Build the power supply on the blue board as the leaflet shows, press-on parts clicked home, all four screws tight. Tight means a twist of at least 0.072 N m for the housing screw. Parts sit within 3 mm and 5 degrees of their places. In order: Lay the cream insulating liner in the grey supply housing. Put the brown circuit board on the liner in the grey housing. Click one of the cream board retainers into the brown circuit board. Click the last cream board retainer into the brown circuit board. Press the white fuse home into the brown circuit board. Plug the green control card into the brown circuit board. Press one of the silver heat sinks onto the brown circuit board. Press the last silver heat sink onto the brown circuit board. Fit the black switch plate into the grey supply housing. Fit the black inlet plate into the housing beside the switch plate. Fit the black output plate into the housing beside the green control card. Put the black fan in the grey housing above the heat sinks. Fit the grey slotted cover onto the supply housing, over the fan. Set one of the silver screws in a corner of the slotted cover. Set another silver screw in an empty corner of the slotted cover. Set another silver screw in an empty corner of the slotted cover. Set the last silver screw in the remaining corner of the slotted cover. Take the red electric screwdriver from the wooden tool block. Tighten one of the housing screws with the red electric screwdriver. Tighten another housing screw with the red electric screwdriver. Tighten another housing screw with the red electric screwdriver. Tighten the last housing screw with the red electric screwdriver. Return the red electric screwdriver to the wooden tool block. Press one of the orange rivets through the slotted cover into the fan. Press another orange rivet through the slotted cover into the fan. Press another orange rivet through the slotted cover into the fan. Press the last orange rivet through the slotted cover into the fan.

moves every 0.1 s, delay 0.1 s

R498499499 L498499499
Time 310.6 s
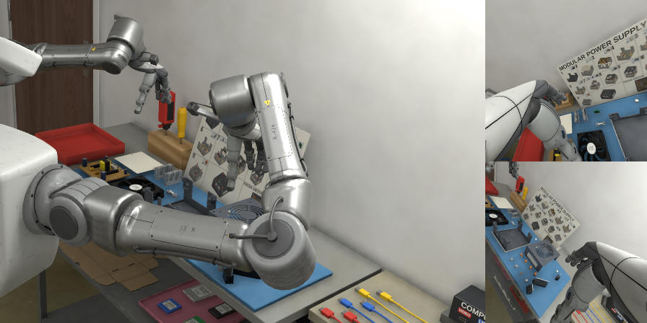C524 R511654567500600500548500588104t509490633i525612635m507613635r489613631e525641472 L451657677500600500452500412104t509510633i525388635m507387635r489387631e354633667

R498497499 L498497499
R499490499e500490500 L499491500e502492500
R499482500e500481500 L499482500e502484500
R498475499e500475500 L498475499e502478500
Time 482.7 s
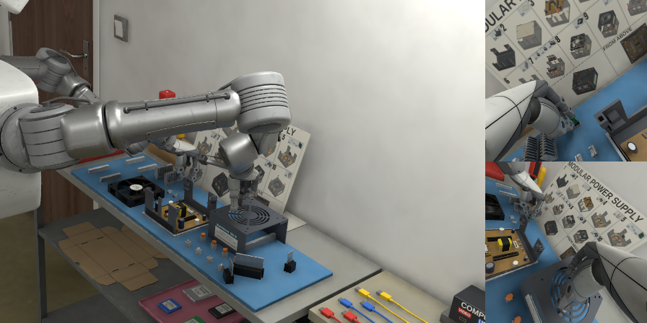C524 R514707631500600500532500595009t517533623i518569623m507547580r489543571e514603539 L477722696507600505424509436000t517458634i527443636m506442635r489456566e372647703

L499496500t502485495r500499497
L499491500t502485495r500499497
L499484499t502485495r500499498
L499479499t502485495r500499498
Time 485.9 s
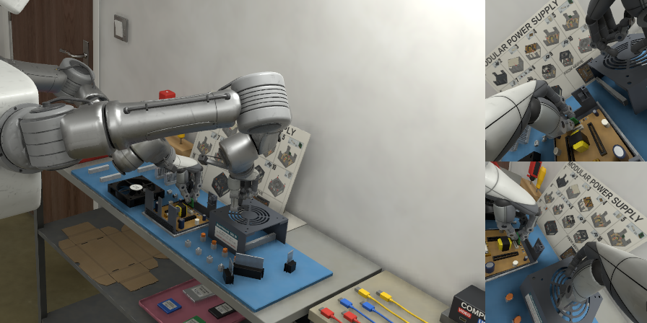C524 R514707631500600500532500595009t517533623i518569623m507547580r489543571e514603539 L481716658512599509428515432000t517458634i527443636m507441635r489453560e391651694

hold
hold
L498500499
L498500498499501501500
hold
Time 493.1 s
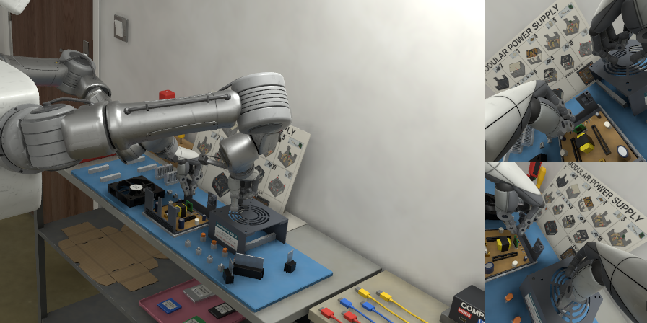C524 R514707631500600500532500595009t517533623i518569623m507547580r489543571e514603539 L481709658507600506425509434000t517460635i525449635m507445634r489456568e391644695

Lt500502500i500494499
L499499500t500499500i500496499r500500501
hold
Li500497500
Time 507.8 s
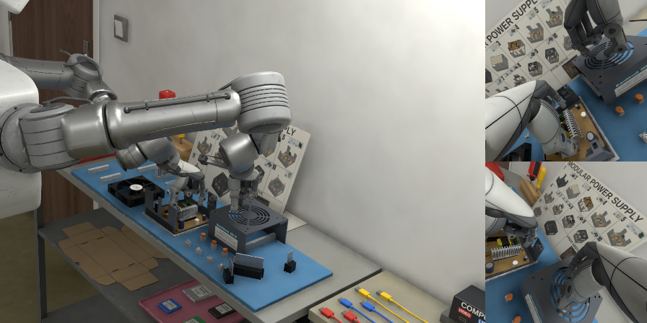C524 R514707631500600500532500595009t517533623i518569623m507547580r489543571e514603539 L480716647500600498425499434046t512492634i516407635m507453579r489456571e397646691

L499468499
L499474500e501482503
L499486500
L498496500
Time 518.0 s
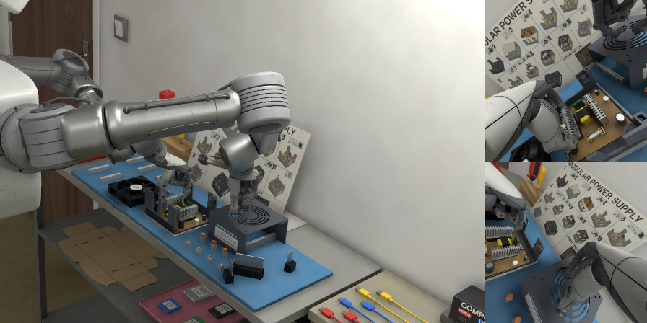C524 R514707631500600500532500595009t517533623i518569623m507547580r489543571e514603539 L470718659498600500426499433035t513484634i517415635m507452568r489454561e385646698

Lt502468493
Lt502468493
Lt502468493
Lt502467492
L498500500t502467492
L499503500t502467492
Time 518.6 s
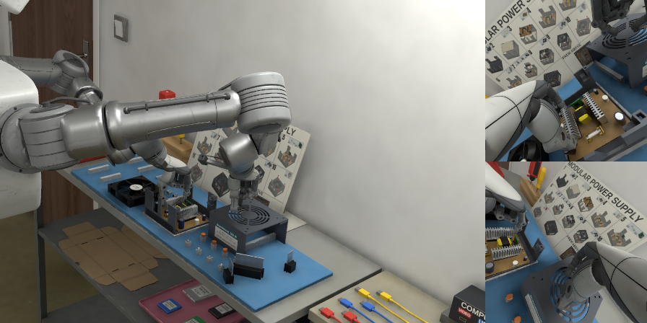C524 R514707631500600500532500595009t517533623i518569623m507547580r489543571e514603539 L470719659498600500426499433035t513484634i517415635m507452568r489454561e385647698

L499505500t502468493
L499506500t502467492
L498509500t502467492
L498511500t502467492
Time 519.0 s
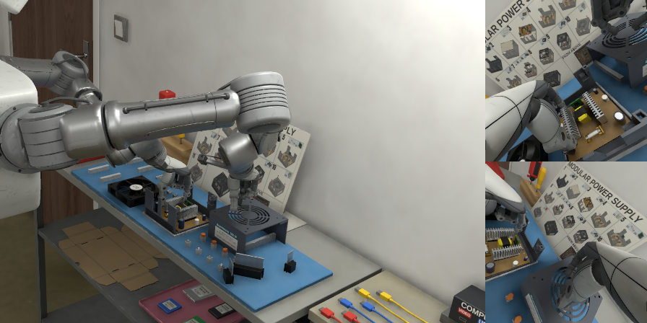C524 R513706631500600500532500595009t517533623i518569623m507547580r489543571e514603539 L470720659499600500426499433035t513485634i517415635m507452568r489454561e385647697

L498511500t502468493
Lt502468493
Lt503467493
Lt503467493
Lt503467493
L498507500t503467493
L498501500t503467493
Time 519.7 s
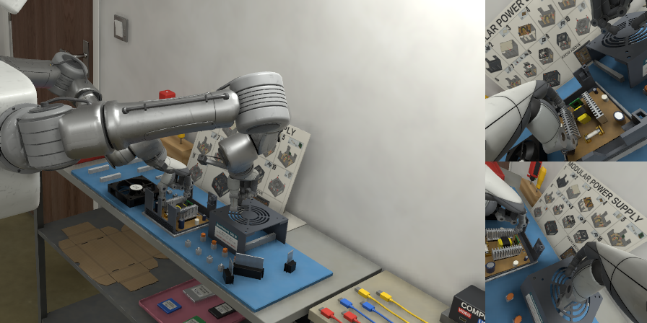C524 R513707631500600500532500595009t517533623i518569623m507547580r489543571e514603539 L471720659499600500426499433035t513485634i516415635m507452568r489454561e385648697

L498498500t503467493e502496500
Lt502468493
Lt502467493
Lt502467493
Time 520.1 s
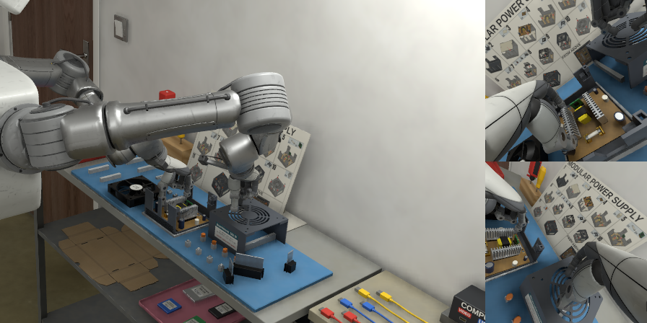C524 R514707631500600500532500595009t517533623i518569623m507547580r489543571e514603539 L471720659498600500426499433035t513485634i517416635m507452568r489454561e386647698

L498499499t502467493
Lt501483498i501517498
Lt500501500i500501500
Li500499500
Lt500501500
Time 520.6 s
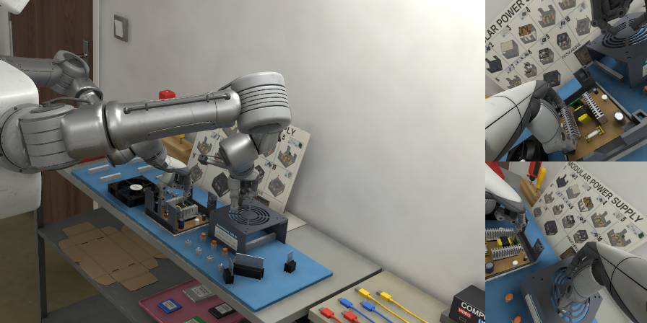C524 R514707631500600500532500595009t517533623i518569623m507547580r489543571e514603539 L470720659498600500426499433037t513486634i517414635m507452568r489454561e385647698

hold
Lt500501500i501500500
Lt499505500i500496500m500500501
Lt499505500i500493500m500501506r500502505
Li499494500r500501506
Lt500501500i500498500m500500507r500501506
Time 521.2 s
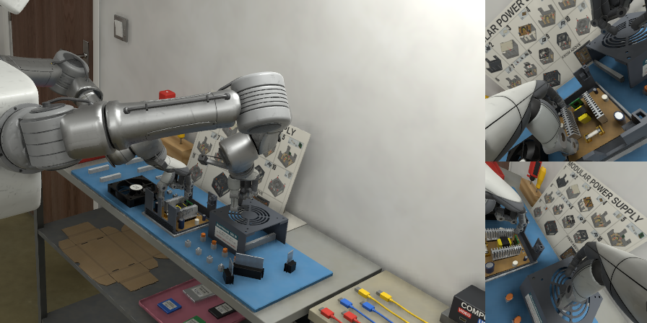C524 R514707631500600500532500595009t517533623i518569623m507547580r489543571e514603539 L470720659498600500426499433045t512491634i517407635m507452572r489455563e385647698

L499496500m500500506r500501506
L499490500i500501500m500500505
L499482500r500501503
L498475499m500500502
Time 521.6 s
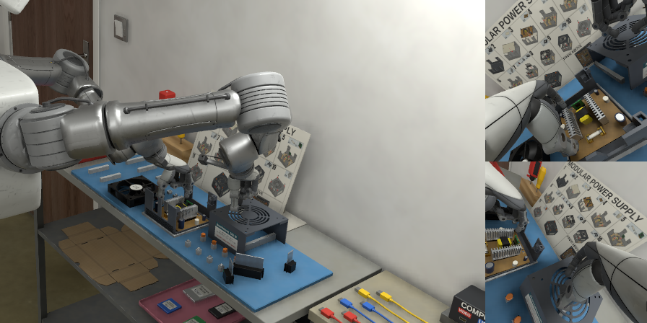C524 R514707631500600500532500595009t517533623i518569623m507547580r489543571e514603539 L470718659498600500426499433046t512492634i517407635m507453579r489456570e385646698

L498471499r500500501
L499468500e502477503
L499474500
L499486500
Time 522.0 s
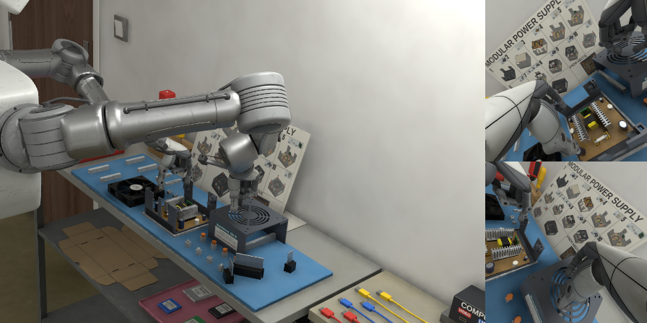C524 R514707631500600500532500595009t517533623i518569623m507547580r489543571e514603539 L470705659499600500426499433046t512492634i516407635m507453580r489456571e385639699

L499496500
hold
hold
Rt500499501i500502502
Rt498492506i498511508
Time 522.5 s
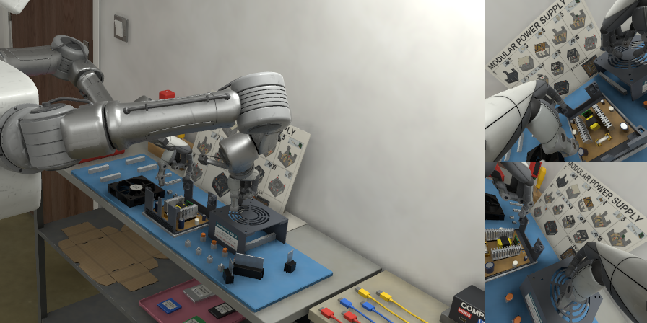C524 R514707631500600500532500595009t517533623i518569623m507547580r489543571e514603539 L470704659498600500426499433046t512492634i516407635m507453580r489456571e385636700

Rt495477512i497527513
Rt493465510i498533509
Rt494467504i500527502
Ri502516498
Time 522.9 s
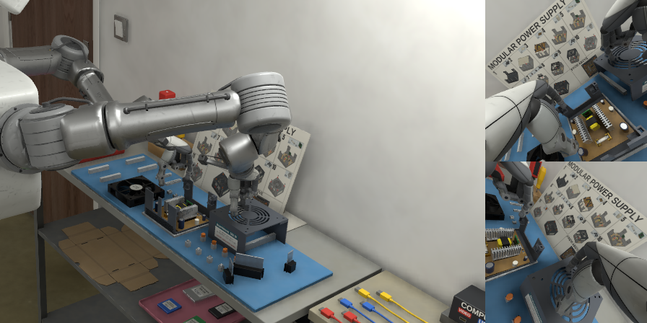C524 R514707631500600500532500595043t512512635i515595637m507547580r489543571e514603539 L470704659498600500426499433046t512492634i516407635m507453580r489456571e385636700

Rt499491498i501508498
Rt499496499
hold
Ri500501500
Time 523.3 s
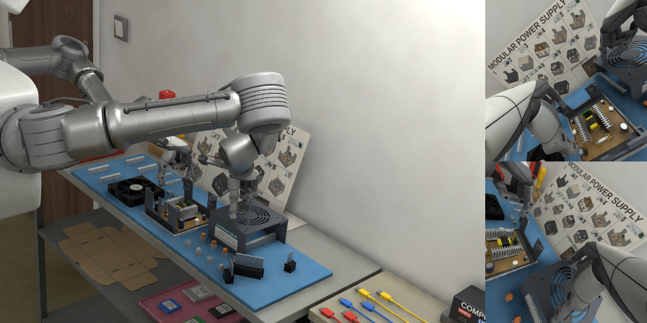C524 R514707631500600500532500595073t509490633i516612634m507547580r489543571e514603539 L470704659498600500426499433046t512492634i516407635m507453580r489456571e385636700

hold
R499496498500501500500t501503501i500491502 L497496503500503500500
R501489497500504500500t501507501i500488501 L494490509500507500500
R503487494500509499500t502510501i500489501 L491489516500512499500
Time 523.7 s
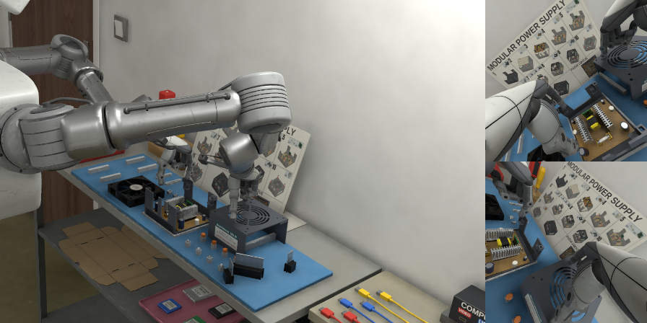C524 R514706631500600500533500594070t509491633i516607636m507547580r489543571e514603538 L470703660498600500424499435046t512492634i516407635m507453580r489456571e385636700

R506492491500514499500t502511500i500492500 L488496520500516499500
R509497490500517498500t502509500i500491500 L486502523500518499500
R510499490500517498500t502509500i500490500 L487504524499518500500
R510499490500516498500t502510500i500490500 L488505524499518500500e468491508
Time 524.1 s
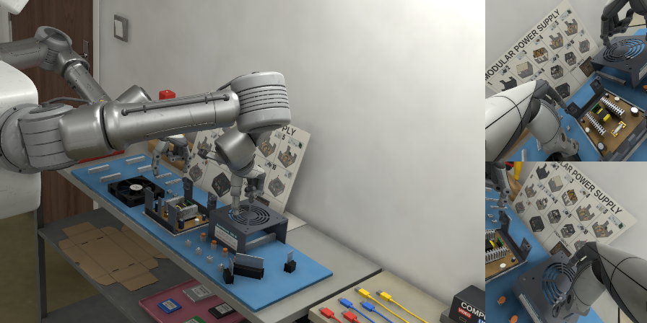C524 R518703627502600501552499586050t511504634i516594636m507547580r489543571e514602535 L466702669499600501411499454046t512492634i516407635m507453580r489456571e373632705

R509499490500516499500t502510500i500490500 L488505523499518500500e472490506
R509499490500516498500t502510500i500489500 L487504523499518499500e474489505
R509499490500516498500t502510500i500489500 L487504524499518499500
R508499490500516498500t502508500i500489500 L487505524499518499500
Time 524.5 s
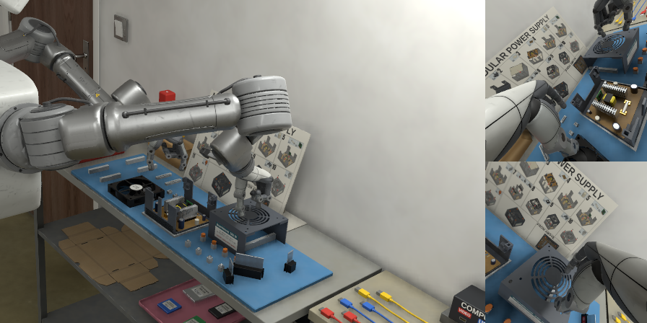C524 R522703623503600500570497571031t513516634i517581636m507547580r489543571e515603533 L462704679499600500402499479046t512492634i516407635m507453580r489456571e360628708

R509499490500516499500t501507500i500489500 L488504524500518499500
R509500489500516499500t501508500i499493499 L488504523500518500500
R510500490500516498500t502509500i500495499 L488504523499518500500
R509499490500516498500t500501500 L490502518499514499500
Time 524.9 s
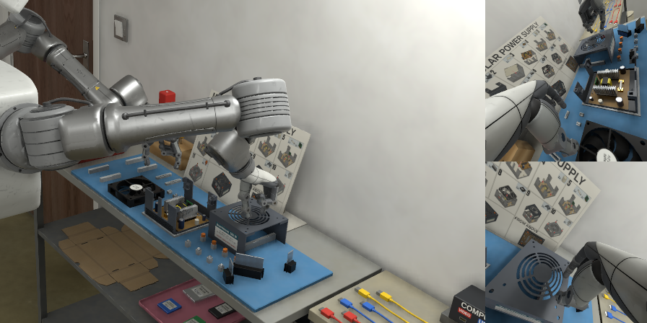C524 R526703619505600500585496553016t515526634i516569635m507547580r489543571e515604533 L457706689499600500400499506046t512492634i516407635m507453580r489456571e353621709

R509499490500516498500t500505498i501491498m500500498r500500499 L495499509500507499500
R509499490501516498500t500501500i500500501m500501500r500500501
R509499490500516499500t501503501i500501501
R509499490500516499500m500500501r500500501
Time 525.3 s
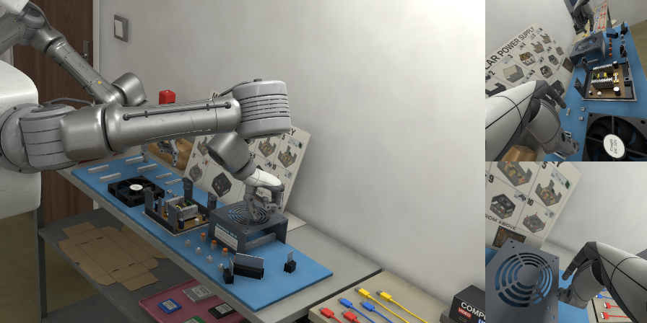C524 R530703615507600500595494532010t515530634i517565635m507547580r489543571e515605534 L456707693500600500401500515046t512492634i516407635m507453580r489456571e353616709

R509500490500516498500t500502500i500498499
R510500490500516498500t500503500i499500500 L499500499
R510499490500516499500
R509499490500515499500e499502509
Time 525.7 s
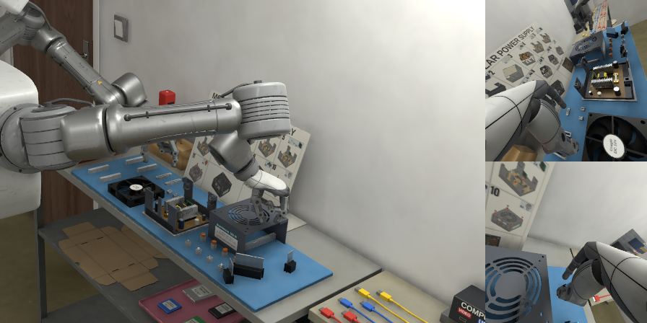C524 R535703610508600498599492509008t516533634i517567635m507547580r489543572e515606536 L456707693500600500401500515046t512492634i516407635m507453580r489456571e353616709

R509499490500515498500i500501500
R509499490500516498500
R509499490500516499500
R510499490500516499500
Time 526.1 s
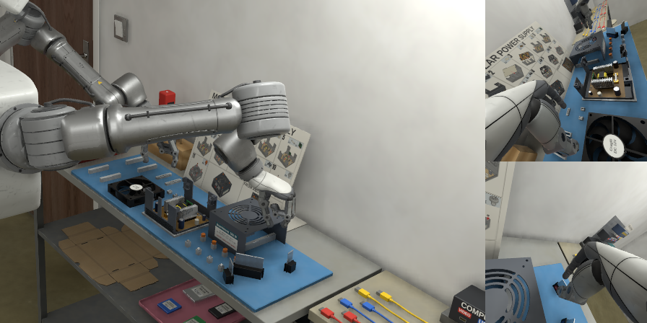C524 R539703606509600497599490486007t516534635i517568636m507547580r489543572e515607538 L456707693500600500401500515046t512492634i516407635m507453580r489456571e353616709

R510499490500516499500
R510500490500516499500
R511500489500517498500
R510502489500517498500
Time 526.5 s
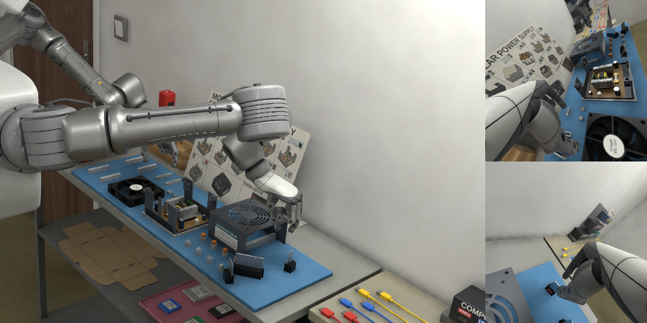C524 R543703602509599495592489463007t516534635i517568636m507547580r489543572e515609540 L456707693500600500401500515046t512492634i516407635m507453580r489456571e353616709

R508504491500515499500
R506506493500511499500
R504508495500507499500
R502512497500504499500
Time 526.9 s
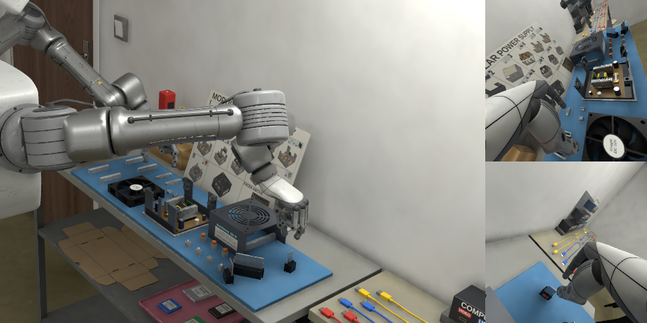C524 R546705599510599493583488446007t516534635i517568636m507547580r489543572e516612542 L456707693500600500401500515046t512492634i516407635m507453580r489456571e353616709

R500517498
R499516499
R499508499
hold
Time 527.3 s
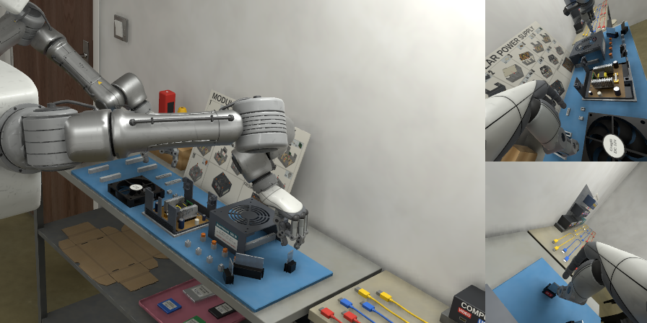C524 R547712598510599493582487444007t516534635i517568636m507547580r489543572e516616544 L456707693500600500401500515046t512492634i516407635m507453580r489456571e353616709

hold
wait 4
R500499499
L500499498
R500499499
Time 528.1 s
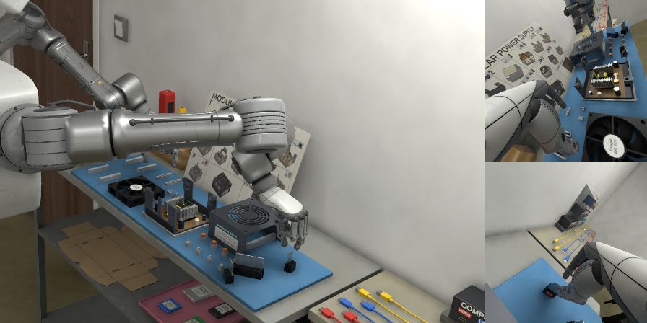C524 R547712598510599493582487444007t516534635i517568636m507547580r489543572e516617544 L456707693500600500401500515046t512492634i516407635m507453580r489456571e353616709

hold
hold
hold
R500507499501502500500
R500515499501503500500
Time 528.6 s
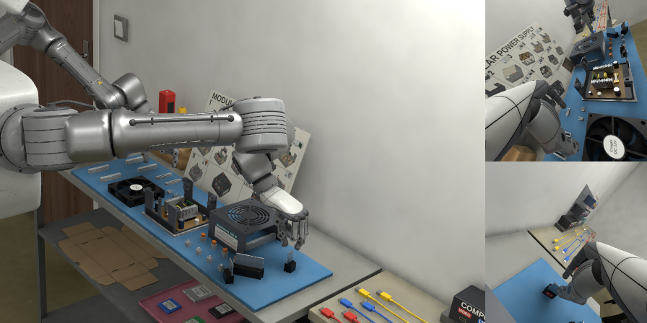C524 R547712598510599493582487444007t516534635i517568636m507547580r489543572e516617544 L456707693500600500401500515046t512492634i516407635m507453580r489456571e353616709

R500517499 L499500499
R500513499500501500500
R499508499
hold
